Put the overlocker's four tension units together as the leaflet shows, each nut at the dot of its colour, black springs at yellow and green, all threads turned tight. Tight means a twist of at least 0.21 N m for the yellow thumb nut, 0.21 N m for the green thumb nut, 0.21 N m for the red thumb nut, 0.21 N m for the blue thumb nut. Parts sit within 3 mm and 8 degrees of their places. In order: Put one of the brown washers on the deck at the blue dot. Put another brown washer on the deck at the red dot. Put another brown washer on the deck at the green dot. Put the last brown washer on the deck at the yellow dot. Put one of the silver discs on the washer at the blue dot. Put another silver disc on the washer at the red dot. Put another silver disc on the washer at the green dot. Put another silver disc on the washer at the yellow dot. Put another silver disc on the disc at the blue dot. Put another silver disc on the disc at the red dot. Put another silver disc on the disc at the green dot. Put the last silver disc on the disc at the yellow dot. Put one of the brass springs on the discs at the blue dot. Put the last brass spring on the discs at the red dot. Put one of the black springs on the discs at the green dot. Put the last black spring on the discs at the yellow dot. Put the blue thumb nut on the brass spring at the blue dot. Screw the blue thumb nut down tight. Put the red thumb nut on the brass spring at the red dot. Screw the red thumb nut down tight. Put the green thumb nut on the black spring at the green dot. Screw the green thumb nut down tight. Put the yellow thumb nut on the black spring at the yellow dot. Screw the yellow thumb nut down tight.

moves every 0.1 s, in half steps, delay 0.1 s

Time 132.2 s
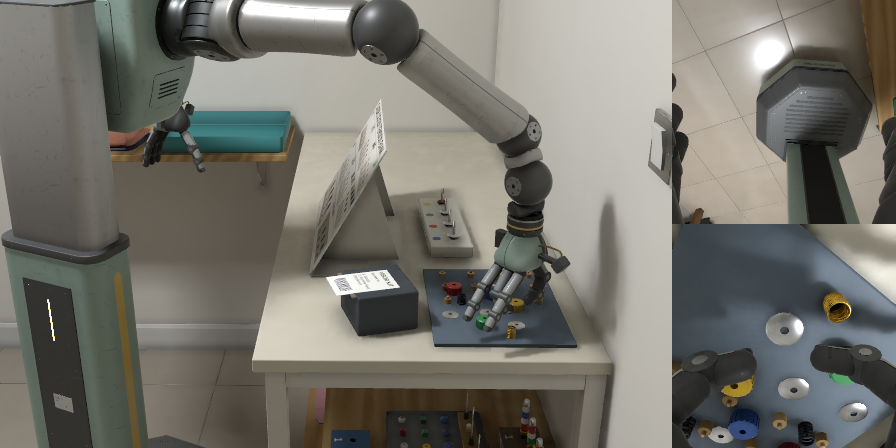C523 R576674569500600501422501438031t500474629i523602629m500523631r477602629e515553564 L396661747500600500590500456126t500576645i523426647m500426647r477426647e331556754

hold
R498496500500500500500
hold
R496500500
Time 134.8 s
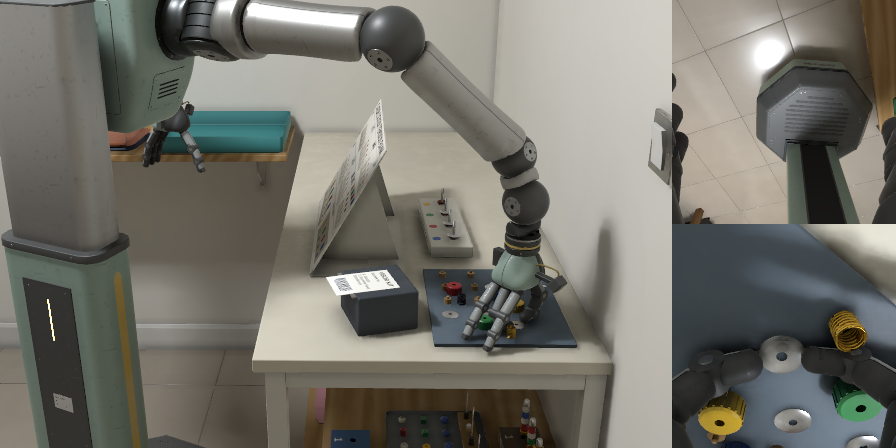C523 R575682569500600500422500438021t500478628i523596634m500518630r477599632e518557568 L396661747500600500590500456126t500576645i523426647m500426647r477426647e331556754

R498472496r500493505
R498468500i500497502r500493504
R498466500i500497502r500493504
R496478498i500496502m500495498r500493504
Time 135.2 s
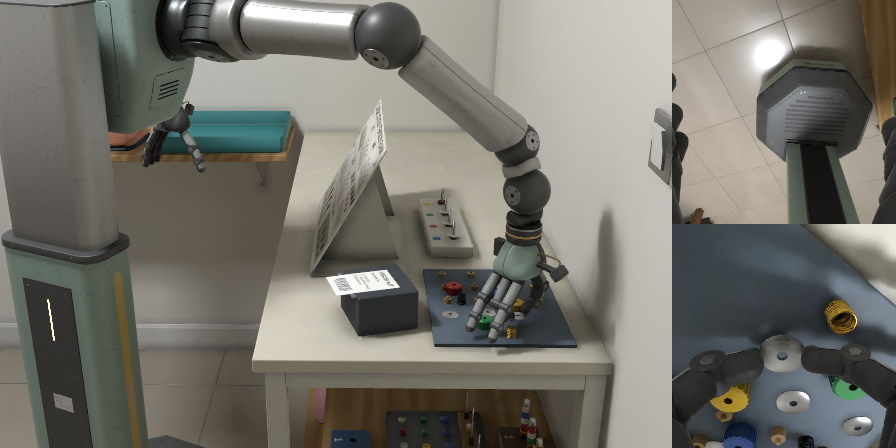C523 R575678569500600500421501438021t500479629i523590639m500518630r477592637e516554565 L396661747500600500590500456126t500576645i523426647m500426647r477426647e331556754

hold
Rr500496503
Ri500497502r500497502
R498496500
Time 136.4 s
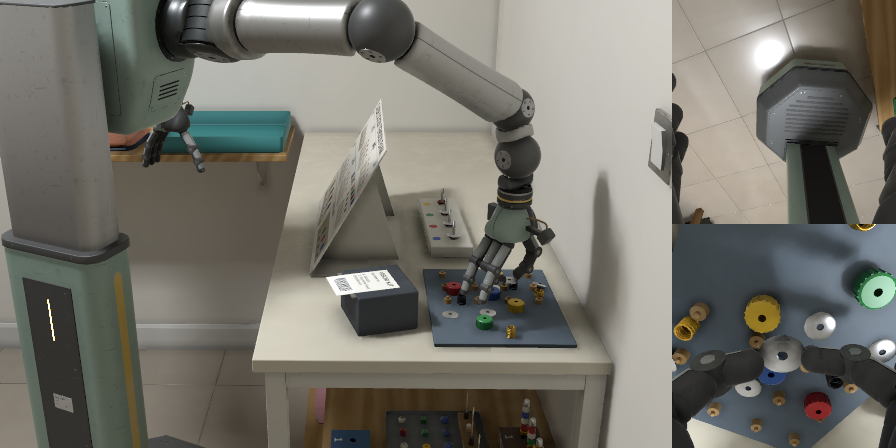C523 R573666585501600500416501446021t500479629i523583642m500518630r477582643e514552562 L396661747500600500590500456126t500576645i523426647m500426647r477426647e331556754

R484490605500526502500
R486488607500528502500
R486488605500530500500
R484488607500532500500
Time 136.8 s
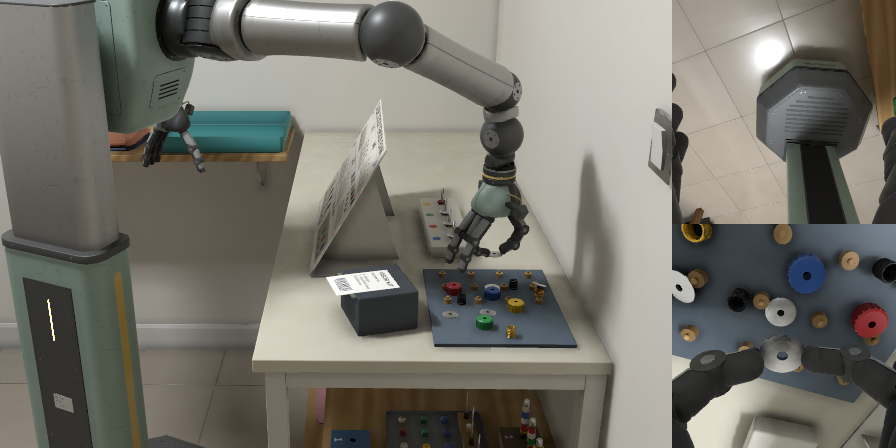C523 R570664609500600500407500464021t500479629i523582643m500518630r477582643e518555569 L396661747500600500590500456126t500576645i523426647m500426647r477426647e331556754

R484488607502532500500
R486488607502532500500
R484488607500532500500
R484488605500532500500
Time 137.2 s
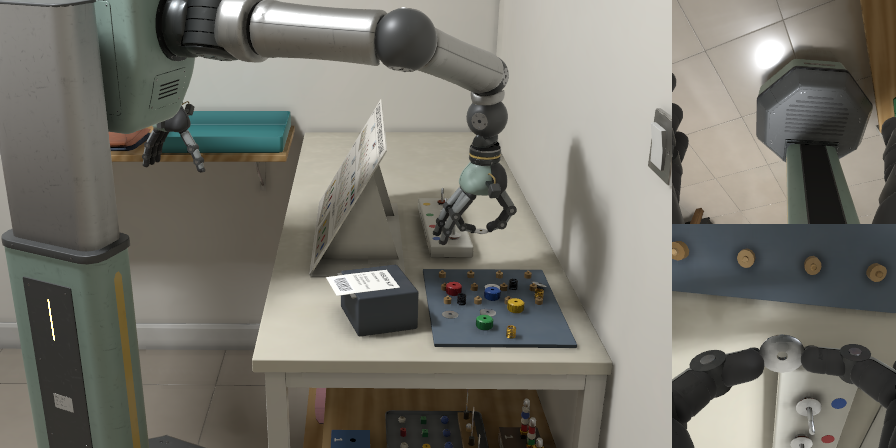C523 R568662633500600501401500488021t500479629i523582643m500518630r477582643e524559580 L396661747500600500590500456126t500576645i523426647m500426647r477426647e331556754

R484488607500532500500
R486488607500532500500
R486488607500530500500e518514587
R484488605500530500500e514510592
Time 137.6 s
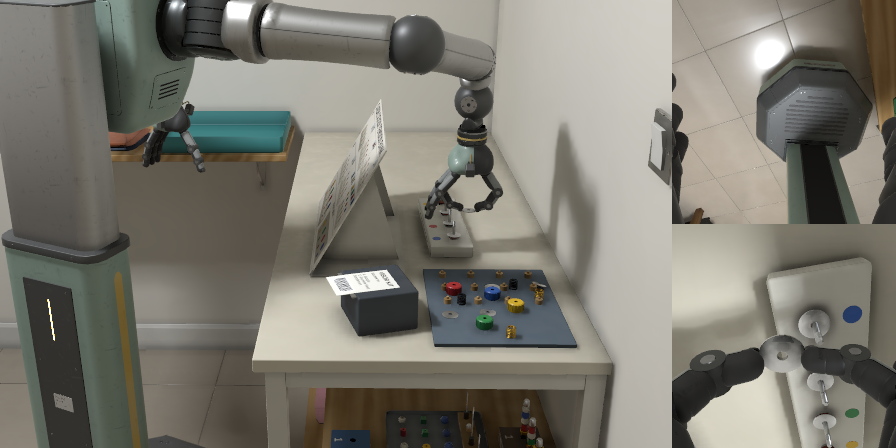C523 R565660653500600500400500509021t500479629i523582643m500518630r477582643e530564596 L396661747500600500590501456126t500576645i523426647m500426647r477426647e331556754

R484486607500528498500e510508596
R484488605500524500500e504504600
R484488607500522500500e498494606
R484490605500520500500e490482608
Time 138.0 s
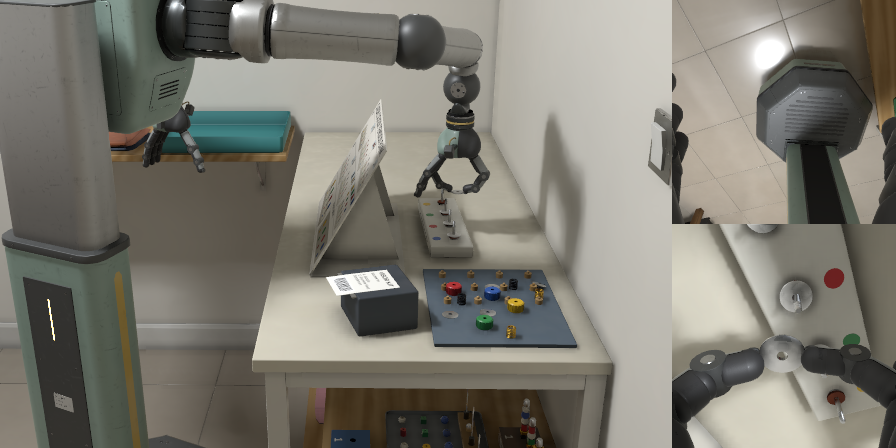C523 R562658677500600500405500530021t500479629i523582643m500518630r477582643e532565616 L396661747500600500590501456126t500576645i523426647m500426647r477426647e331556754

R484492605502514500500e487478613
R484498603502508500500e477478615
R487518579500504498500e474494601
R492536550
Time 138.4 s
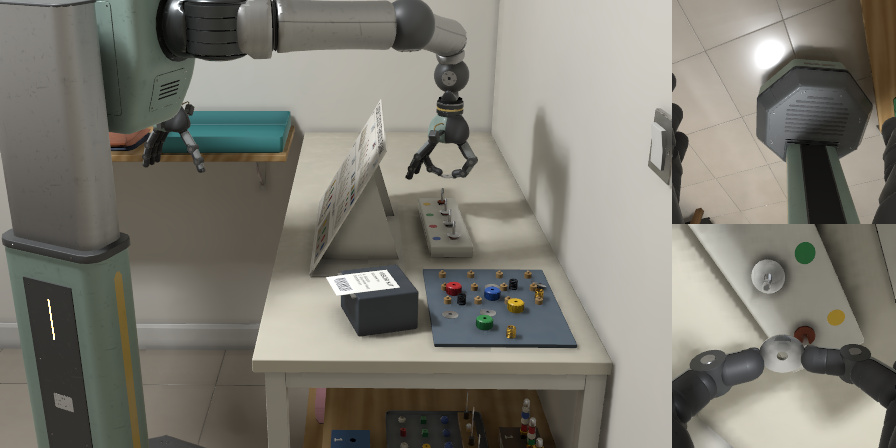C523 R559657703500600500410500543021t500479629i523582643m500518630r477582643e529561639 L396661747500600500590501456126t500576645i523426647m500426647r477426647e331556754

R495538520
R496530504
R498514498
hold
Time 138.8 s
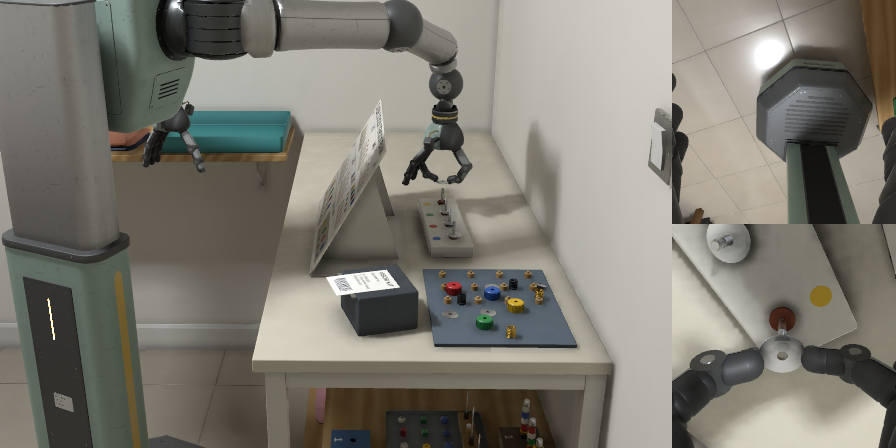C523 R558664710500600500410500543021t500479629i523582643m500518630r477582643e525564648 L396661747500600500590500456126t500576645i523426647m500426647r477426647e331556754

hold
hold
hold
hold
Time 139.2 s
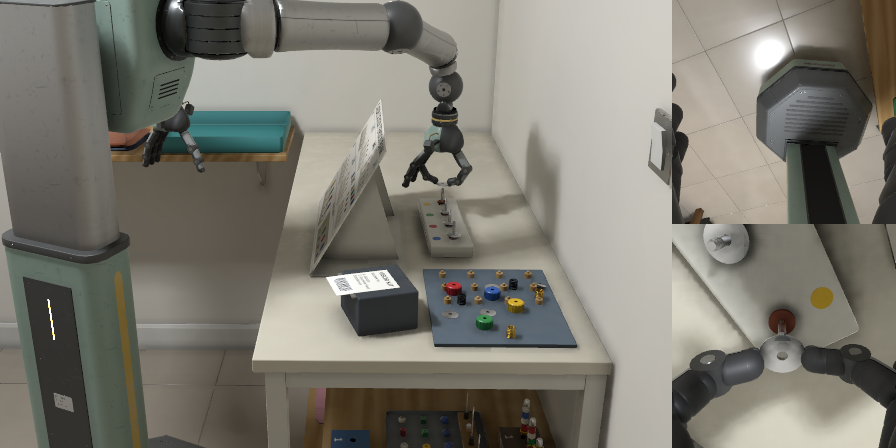C523 R558665710501600500410500543021t500479629i523582643m500518630r477582643e525564649 L396661747500600500590500456126t500576645i523426647m500426647r477426647e331556754

R496498496
hold
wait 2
R498500498
R498502496
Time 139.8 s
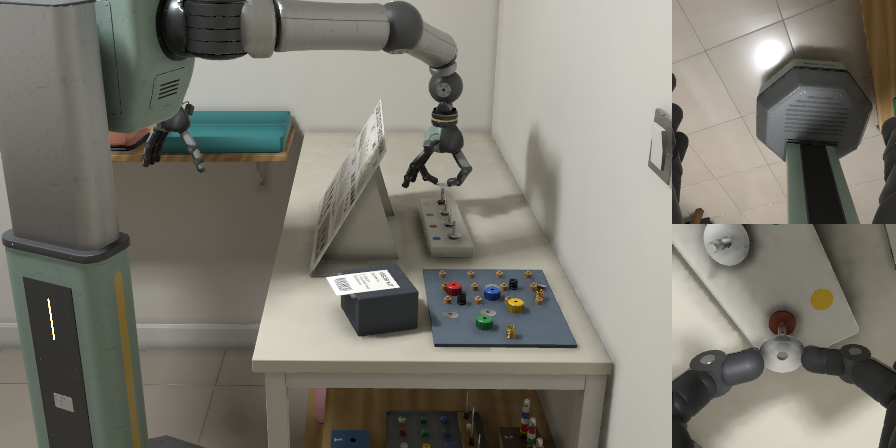C523 R558665710501600500410500543021t500479629i523582643m500518630r477582643e526564648 L396661747500600500590500456126t500576645i523426647m500426647r477426647e331556754

R498504496
R498504498
R498504498
R496504498
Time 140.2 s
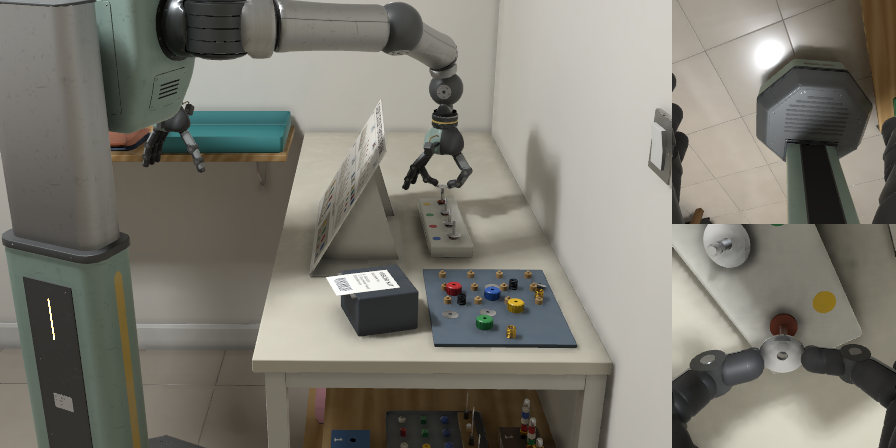C523 R558666709500600500410500543021t500479629i523582643m500518630r477582643e525565648 L396661747500600500590500456126t500576645i523426647m500426647r477426647e331556754

R496502498
R498502498
R498502498
hold
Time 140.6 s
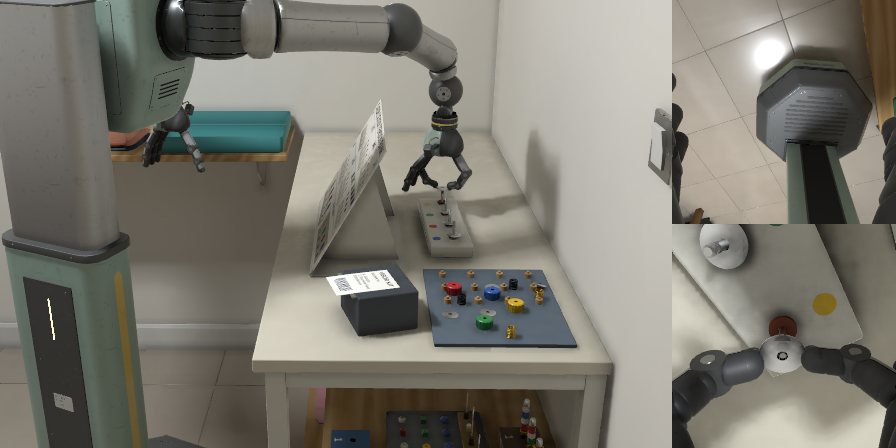C523 R558667710500600500410500543021t500479629i523582643m500518630r477582643e525566649 L396661747500600500590500456126t500576645i523426647m500426647r477426647e331556754

hold
hold
R498506498
R498518498
R498524498
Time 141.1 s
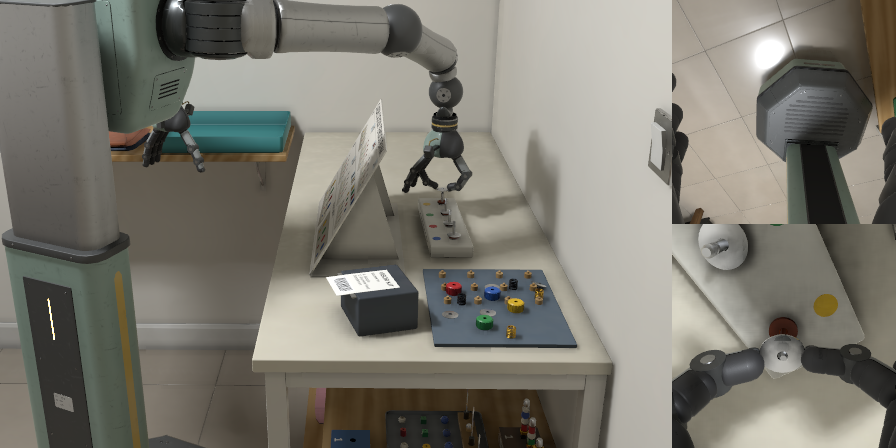C523 R558668710500600500410500543021t500479629i523582643m500518630r477582643e525566649 L396661747500600500590500456126t500576645i523426647m500426647r477426647e331556754

R498522498
R498516498
R496510498t500502499m500496498
Rt500501500m500499500
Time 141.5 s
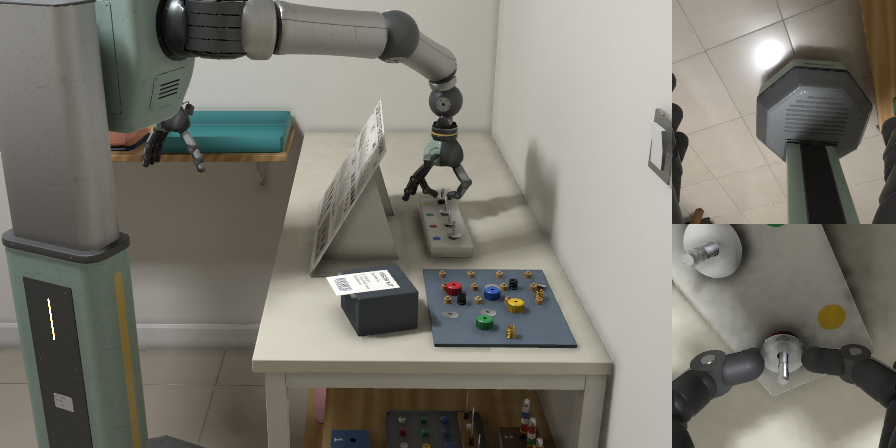C523 R559673710500600500410500543021t500479629i523582643m500518630r477582643e524569651 L396661747500600500590500456126t500576645i523426647m500426647r477426647e331556754

R498498498t500499500m500501500
hold
Rt500498500m500502500
Rt500496500i500508496m500504500r500508496
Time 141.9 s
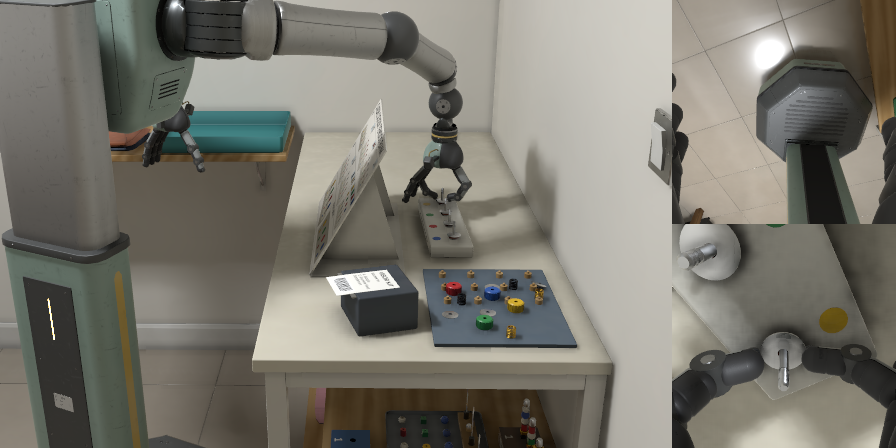C523 R559674710500600500410500543022t500479629i523582643m500518630r477582643e524570651 L396661747500600500590500456126t500576645i523426647m500426647r477426647e331556754

Ri500514492m500505500r500514492
Ri500515491r500516490
Ri500511492m500502500r500512491
Ri500508494r500508494
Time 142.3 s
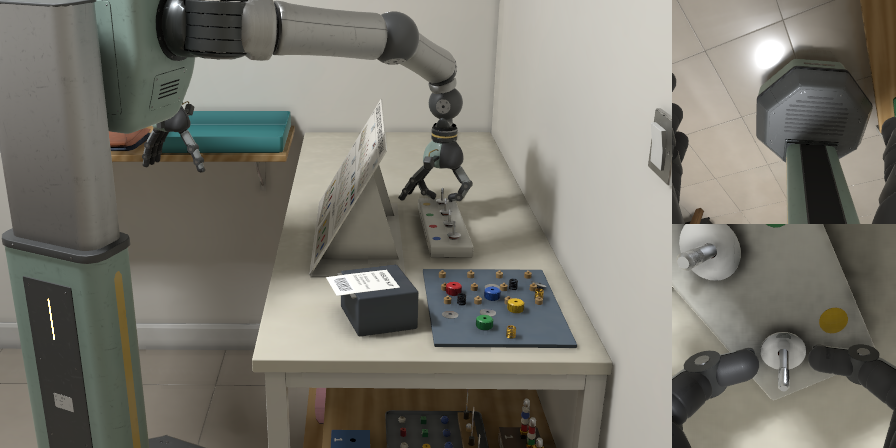C523 R559674710500600500410500543029t500475629i523594636m500523631r477594636e524570651 L396661747500600500590500456126t500576645i523426647m500426647r477426647e331556754

Rr500505496
Ri500504497
Rr500501499
hold
hold
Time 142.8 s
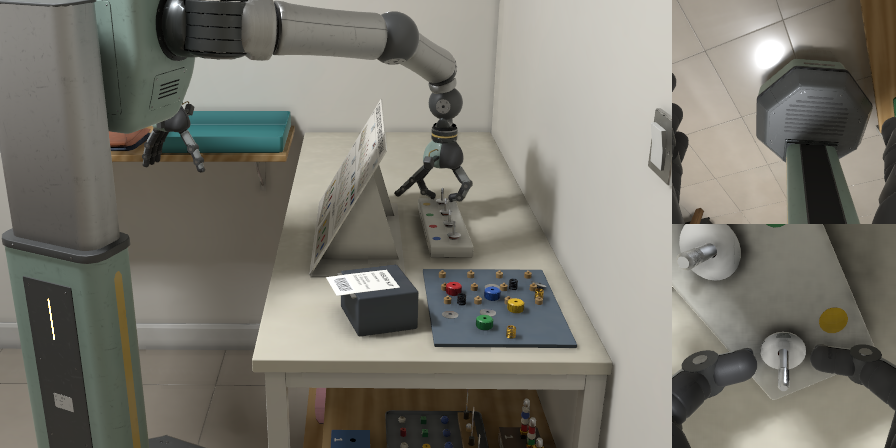C523 R559674710500600500410500543031t500475629i523602630m500523631r477602629e524570651 L396661747500600500590500456126t500576645i523426647m500426647r477426647e331556754

R496492498r500502498 L498494498
R496482498i500501499e494484510 L498482498e502486500
R498470498e495472512 L498472500e504472500
R498468498e495472512 L498472500e504470500
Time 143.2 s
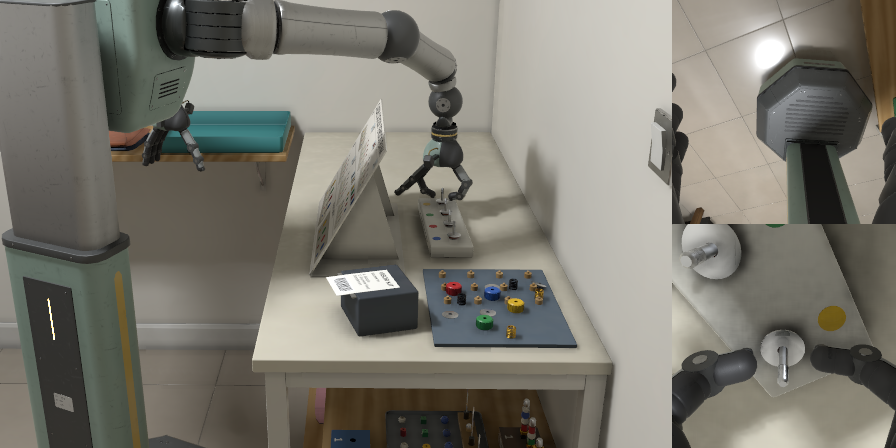C523 R558673709500600500410500543031t500474629i523602630m500523631r477600631e524568651 L396659747500600500590501456126t500576645i523426647m500426647r477426647e331555754

R496482496 L498484498
L498494498
hold
Ri500502498
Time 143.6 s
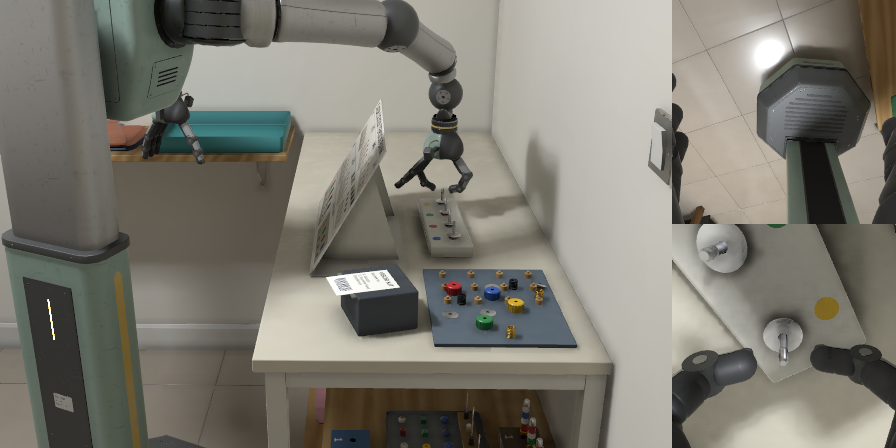C523 R558669709501600500410500543031t500474629i523601630m500523631r477600631e524564651 L396656747500600500590500456126t500576645i523426647m500426647r477426647e331551754

hold
hold
R498488498
R498478498
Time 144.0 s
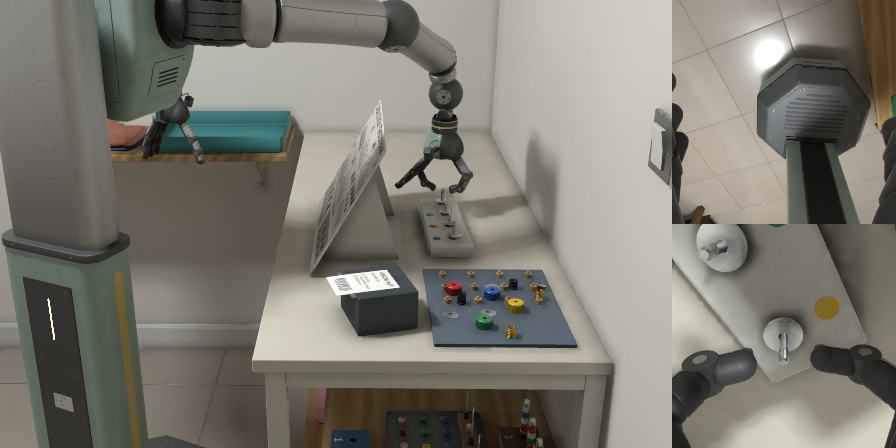C523 R558669709500600500410500543031t500474629i523601631m500523631r477600631e524564651 L396656747500600500590500456126t500576645i523426647m500426647r477426647e331551754

R496458496
R494436494500502500500
R495434468500506500500
R491448430500512500500
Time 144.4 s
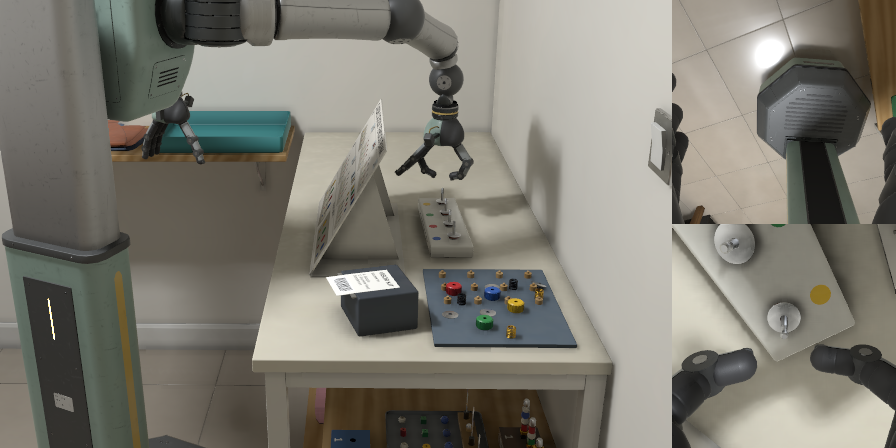C523 R558659709501600501410500544031t500474629i523601631m500523631r477600631e526559647 L396656747500600500590500456126t500576645i523426647m500426647r477426647e331551754

R490472402500516500500
R490494392500518502500
R490506394500522502500
R488510396500524500500
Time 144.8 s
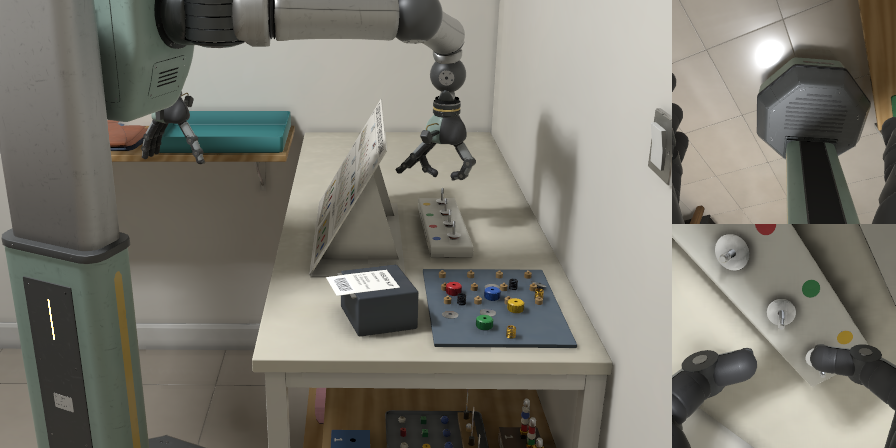C523 R557654691501600501415500553031t500474629i523601631m500523631r477600631e531556626 L396656747500600500590500456126t500576645i523426647m500426647r477426647e331551754

R488510392500524500500
R488508392500526500500
R488508392500526500500
R488510392500526502500
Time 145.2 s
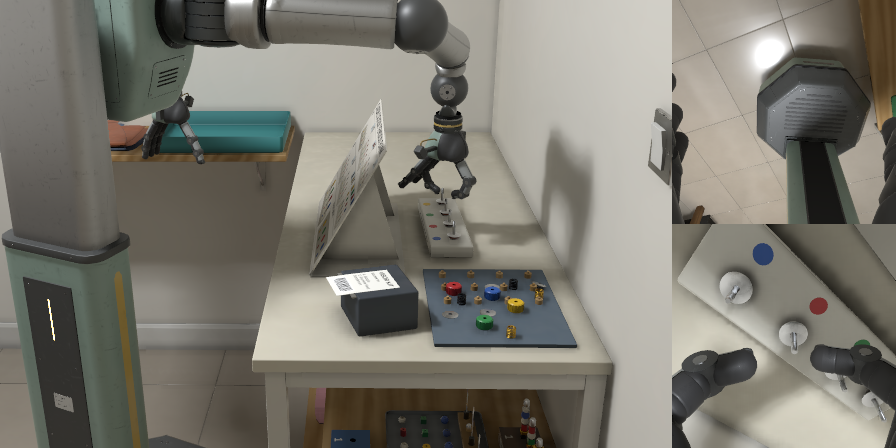C523 R555657668501600501427500568031t500474629i523601631m500523631r477600631e531556603 L396656747500600500590500456126t500576645i523426647m500426647r477426647e331551754

R488510392500526502500
R488508394500524500500
R490508396500522500500
R490510392498520500500e463498423 Le502500502
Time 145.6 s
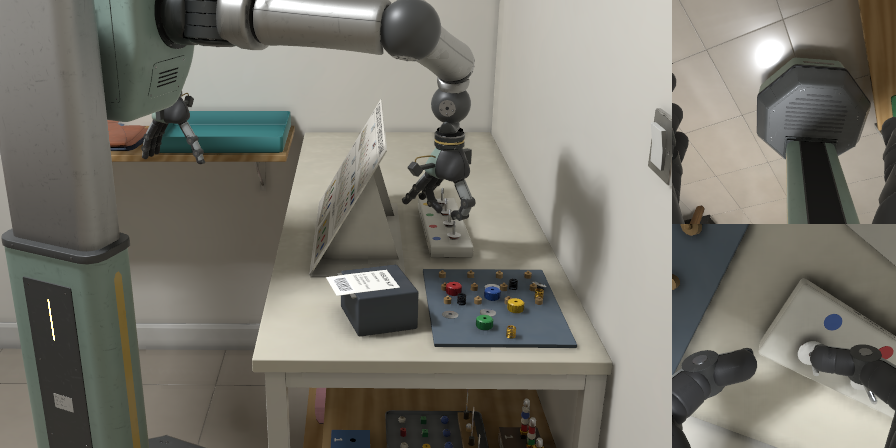C523 R553659642501600501443500582031t500474629i523601631m500523631r477600631e526555583 L396656747500600500590500456126t500576645i523426647m500426647r477426647e331551754

R488508392500516500500e459500426
R488508396500512500500e455498430
R490510394500508500500e453494434
R488510394e453492440
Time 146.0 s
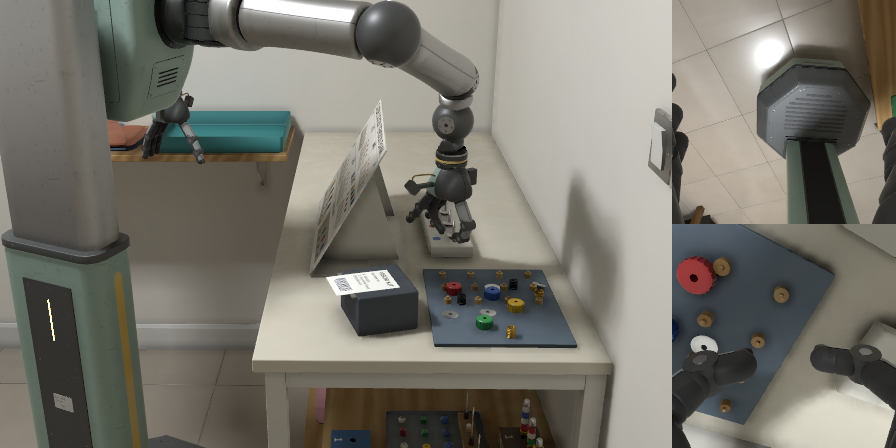C523 R551661622501600500452500588031t500474629i523601631m500523631r477600631e516554566 L396656747500600500590500456126t500576645i523426647m500426647r477426647e331550754

R488508394e452490444
R490508392e452488448
R490512394e454490456
R488516396e458488464
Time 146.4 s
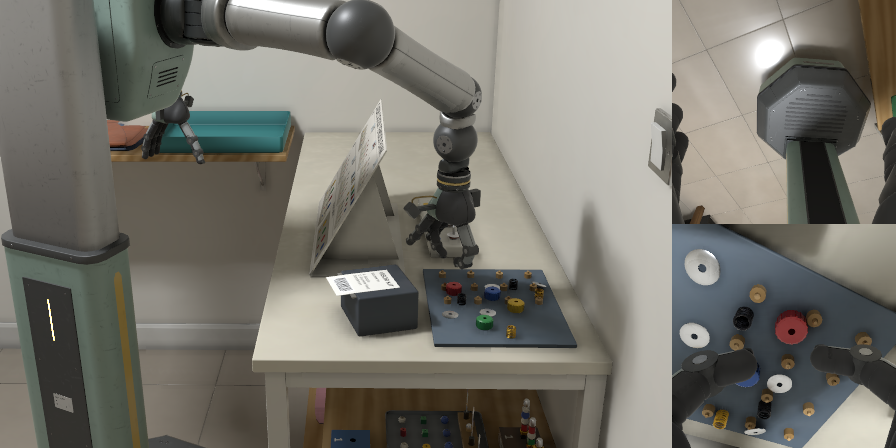C523 R549664596500600500453500588031t500474629i523601631m500523631r477600631e505552553 L396656747500600500590500456126t500576645i523426647m500426647r477426647e331550754

R491528416e475496479
R494542440e492508492
R497542470
R498532488
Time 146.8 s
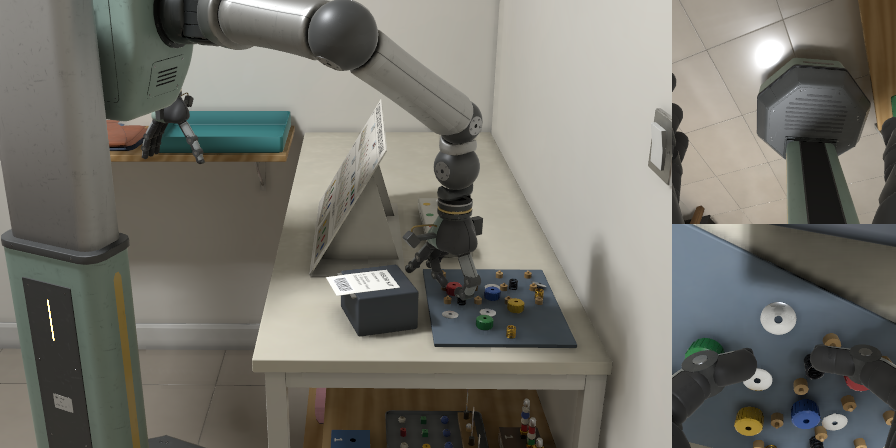C523 R548672580500600500453500588031t500474629i523601631m500523631r477600631e499552547 L396656747500600500590500456126t500576645i523426647m500426647r477426647e331550754

R498516498
R498504500
hold
hold
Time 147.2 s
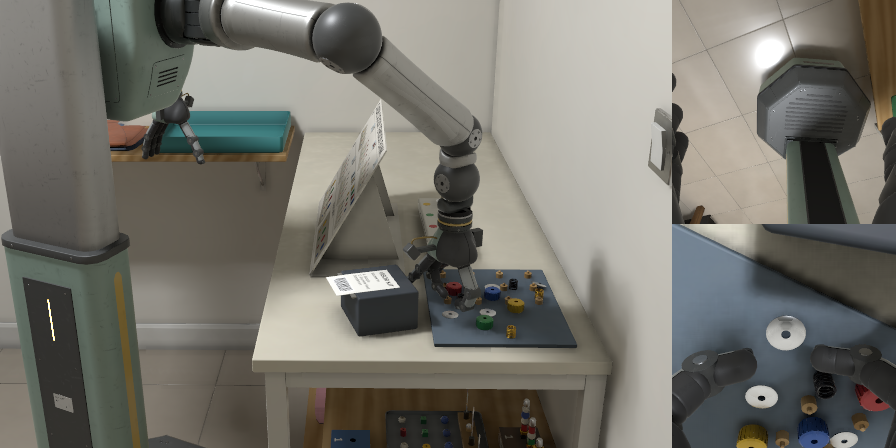C523 R548675579500600500453500588031t500474629i523601631m500523631r477600631e500553548 L396656747500600500590500456126t500576645i523426647m500426647r477426647e331550754

hold
hold
R498498502
R498498502
R498498502
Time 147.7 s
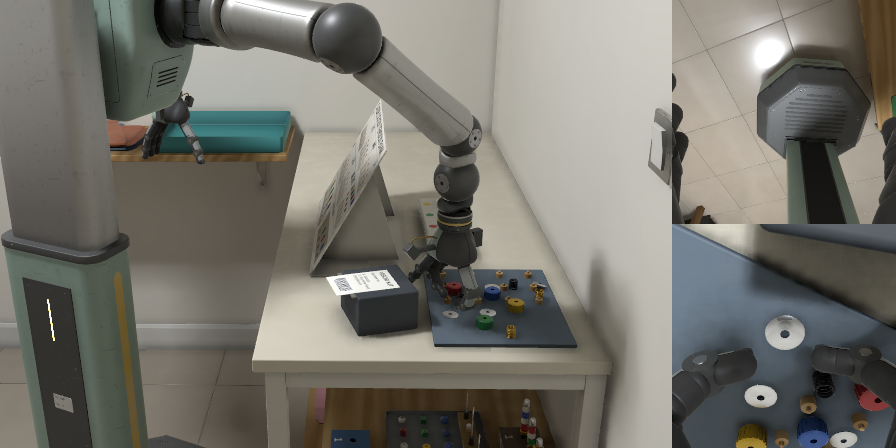C523 R548675579500600500453500588031t500474629i523601631m500523631r477600631e500553548 L396656747500600500590500456126t500576645i523426647m500426647r477426647e331550754

hold
hold
R496510500500506500500
R494520500500510500500
R496522500500508500500
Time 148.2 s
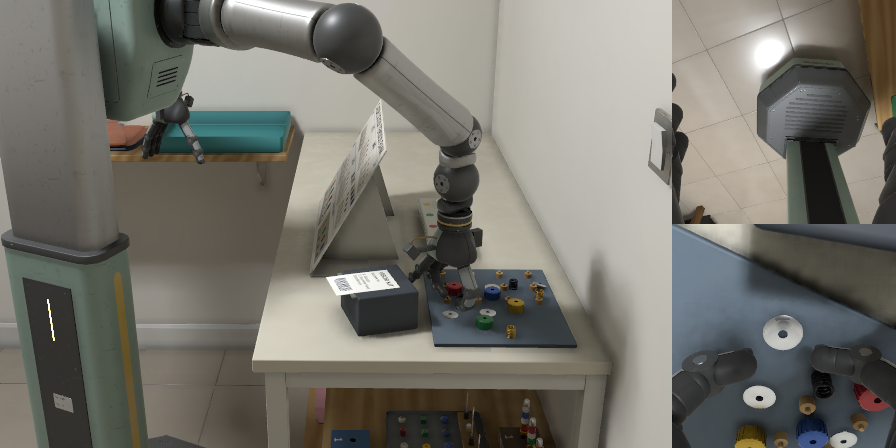C523 R548676580500600500454500589031t500474629i523601631m500523631r477600631e501554549 L396656747500600500590500456126t500576645i523426647m500426647r477426647e331550754

R498522498
R498518500
R496512500
hold
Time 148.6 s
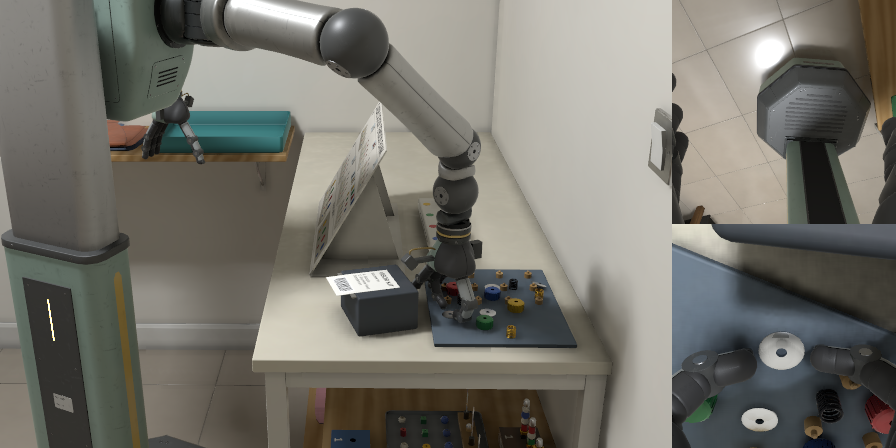C523 R548682580500600500457500590031t500474629i523601631m500523631r477600631e503555551 L396656747500600500590500456126t500576645i523426647m500426647r477426647e331550754

R498502498r500502498
Rt500502500i500502498m500499500
Rt500505500m500496500
hold
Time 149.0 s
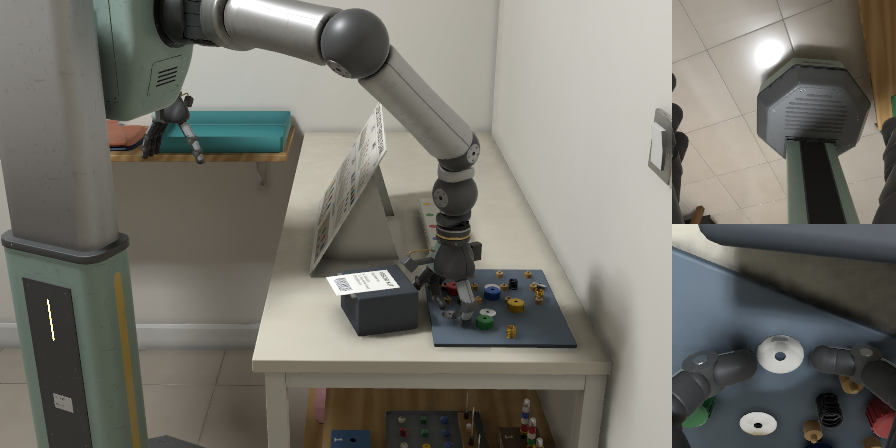C523 R547682580500600500457500590031t500475628i523601631m500523630r477601631e503555551 L396656747500600500590500456126t500576645i523426647m500426647r477426647e331550754

Rm500496501
Rm500496501
Rm500496501
Rt500503500m500495500
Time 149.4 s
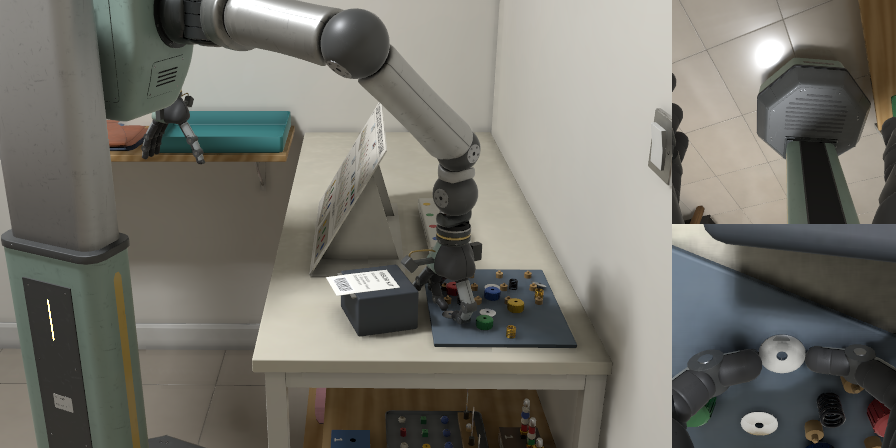C523 R548682580500600500457500590024t500478629i523600631m500520630r477601631e503555551 L396656747500600500590500456126t500576645i523426647m500426647r477426647e331550754

Rt500504500m500495500
Rt500500499i500502498m500498499
Rt500502499i500499501m500495498r500499500
R498502498i500496503r500496503
R498494498t500503499i500494504r500494505
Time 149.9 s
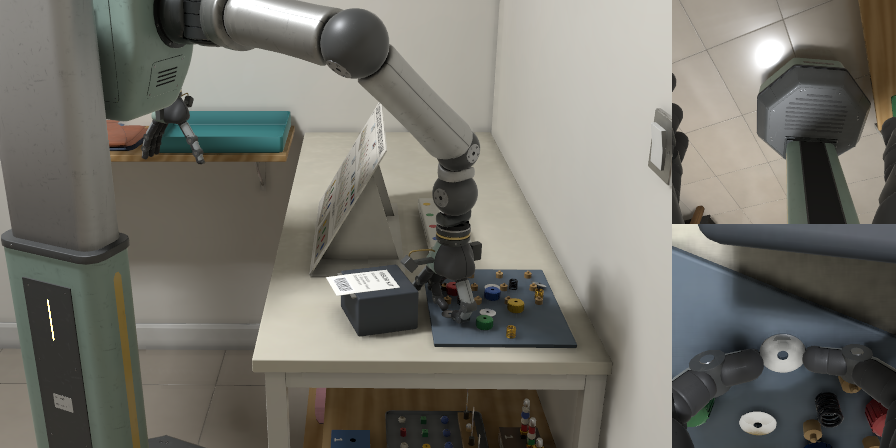C523 R548682580500600500457500590022t500479629i523600631m500519630r477600631e503556551 L396656747500600500590500456126t500576645i523426647m500426647r477426647e331550754

R498486496i500494504m500495498r500494505
R498478496i500493505m500495498r500495504
R498472500i500493504
R496468500t500504499i500493504r500498502e488496489
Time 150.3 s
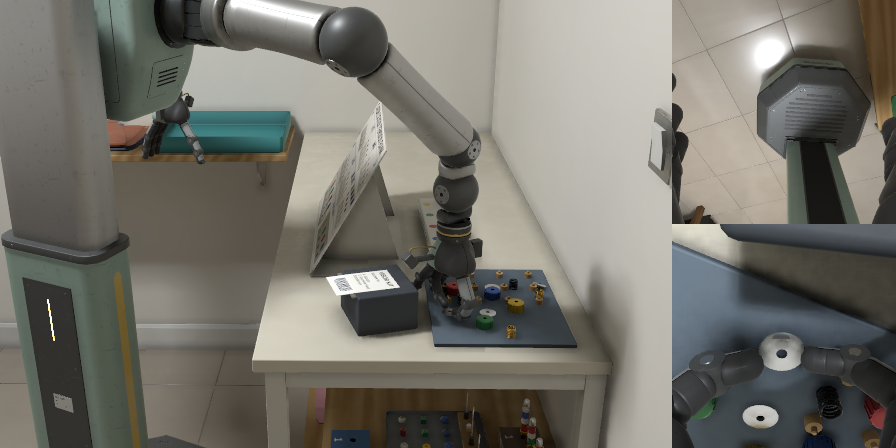C523 R548680580500600500457500590021t500479629i523593637m500518630r477594637e502554550 L396656747500600500590501456126t500576645i523426647m500426647r477426647e331550754

R496470498i500493504
R498480498
Ri500496503r500499501
hold
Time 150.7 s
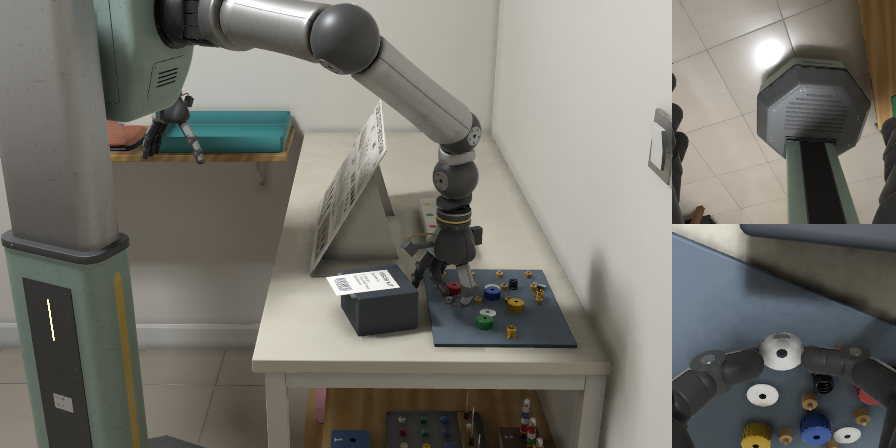C523 R547674580500600500457500590021t500479629i523585641m500518630r477591638e500553548 L396656747500600500590500456126t500576645i523426647m500426647r477426647e331550754

hold
R498488500
R498476504
R505472526500492500500
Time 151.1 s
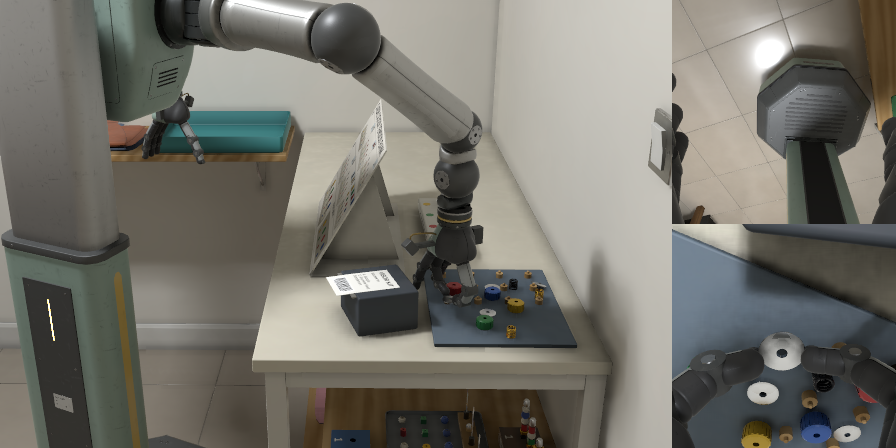C523 R548674580500600500457500590021t500479629i523583643m500518630r477591639e500553548 L396656747500600500590500456126t500576645i523426647m500426647r477426647e331550754

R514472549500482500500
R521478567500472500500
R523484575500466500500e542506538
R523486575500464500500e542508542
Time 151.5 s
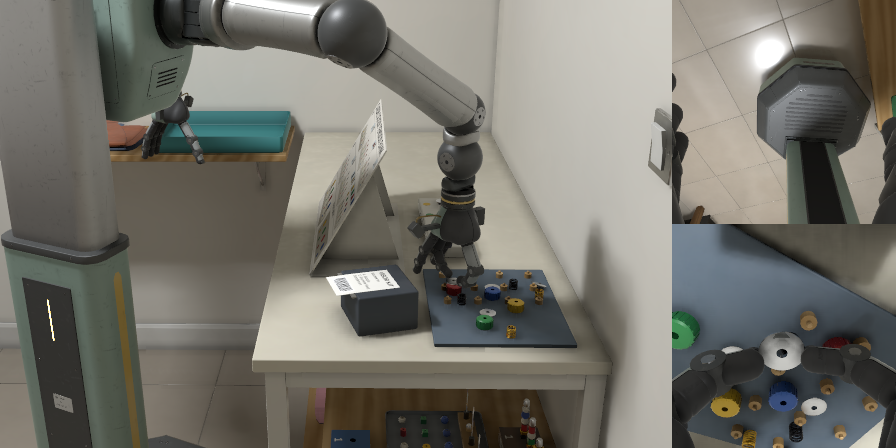C523 R551668589500600500447500585021t500479629i523583643m500518630r477590639e504551551 L396656747500600500590500456126t500576645i523426647m500426647r477426647e331550754

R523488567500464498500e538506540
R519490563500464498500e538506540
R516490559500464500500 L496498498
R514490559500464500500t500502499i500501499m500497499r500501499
